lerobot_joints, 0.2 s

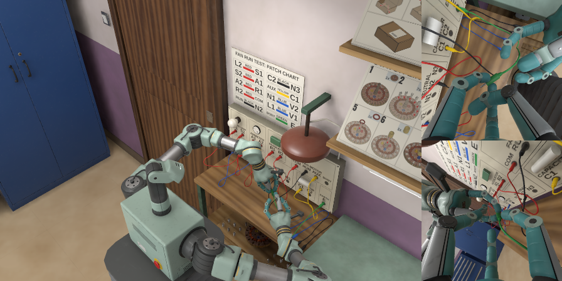R joints 71 58 -106 117 -82 -39 -12, 517 -112 204, 60 78 14, 9 11 -99, 40, tips 0 -28 146, 25 14 147, -24 14 146. L joints 96 14 -90 90 -116 84 -77, 546 -64 199, 20 -31 -93, -66 -74 11, 19, tips 0 -28 101, 12 -5 146, -11 -5 145. Torso joints 350. Base. Camera -454 -900 1551, 49 60 -63, 74 -67 -7
{"right_j1.pos": 70.8, "right_j2.pos": 58.2, "right_j3.pos": -106.1, "right_j4.pos": 116.9, "right_j5.pos": -81.8, "right_j6.pos": -39.4, "right_j7.pos": -11.8, "right_grip.pos": 28, "right_thumb_x.pos": 0.0, "right_thumb_y.pos": -28.0, "right_thumb_z.pos": 146.4, "right_index_x.pos": 24.6, "right_index_y.pos": 14.2, "right_index_z.pos": 146.9, "right_middle_x.pos": -24.3, "right_middle_y.pos": 13.9, "right_middle_z.pos": 146.3, "left_j1.pos": 95.9, "left_j2.pos": 13.9, "left_j3.pos": -90.0, "left_j4.pos": 90.2, "left_j5.pos": -115.8, "left_j6.pos": 83.7, "left_j7.pos": -77.0, "left_grip.pos": 14, "left_thumb_x.pos": 0.0, "left_thumb_y.pos": -28.0, "left_thumb_z.pos": 101.1, "left_index_x.pos": 11.7, "left_index_y.pos": -5.0, "left_index_z.pos": 145.9, "left_middle_x.pos": -11.1, "left_middle_y.pos": -5.3, "left_middle_z.pos": 145.5, "t1.pos": 349.7, "forward.pos": 0.0, "left.pos": 0.0, "turn_left.pos": 0.0}

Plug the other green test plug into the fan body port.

{"right_j1.pos": 69.6, "right_j2.pos": 55.0, "right_j3.pos": -105.5, "right_j4.pos": 114.2, "right_j5.pos": -80.6, "right_j6.pos": -39.9, "right_j7.pos": -12.9, "right_grip.pos": 29, "right_thumb_x.pos": 0.0, "right_thumb_y.pos": -28.0, "right_thumb_z.pos": 146.4, "right_index_x.pos": 25.5, "right_index_y.pos": 14.7, "right_index_z.pos": 146.9, "right_middle_x.pos": -24.4, "right_middle_y.pos": 13.9, "right_middle_z.pos": 146.4, "left_j1.pos": 96.7, "left_j2.pos": 13.5, "left_j3.pos": -89.8, "left_j4.pos": 90.4, "left_j5.pos": -115.8, "left_j6.pos": 83.5, "left_j7.pos": -77.7, "left_grip.pos": 3, "left_thumb_x.pos": 0.0, "left_thumb_y.pos": -28.0, "left_thumb_z.pos": 102.0, "left_index_x.pos": 3.7, "left_index_y.pos": -4.1, "left_index_z.pos": 142.6, "left_middle_x.pos": -4.1, "left_middle_y.pos": -5.1, "left_middle_z.pos": 142.6, "t1.pos": 349.7, "forward.pos": 0.1, "left.pos": 0.0, "turn_left.pos": 0.0}
